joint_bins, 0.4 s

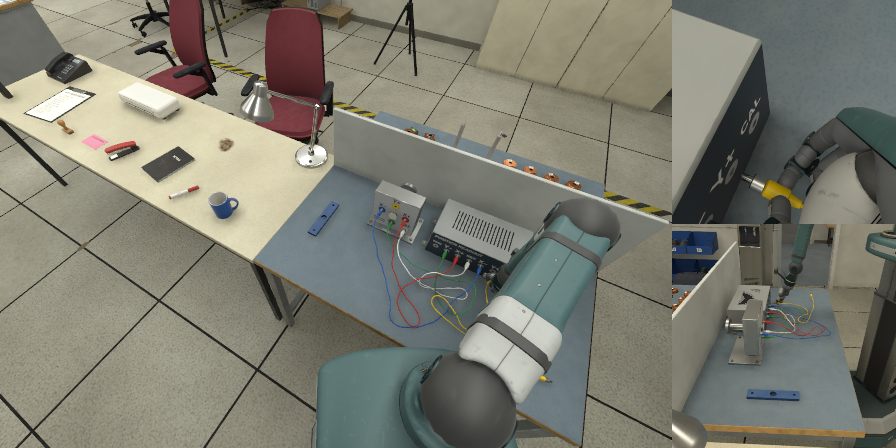R joints 45 75 93 -8 94, 467 -356 45, 64 21 -74, -46 -67 -59, 1, tips 17 35 106, 19 57 108, 6 46 63. Torso joints 867. Base. Camera 14 172 1010, 59 -1 -81, -1 -100 0

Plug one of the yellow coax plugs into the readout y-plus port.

128 130 120 134 126 0 128 128 128 128 128 128 128 128 128 128 128 128 128
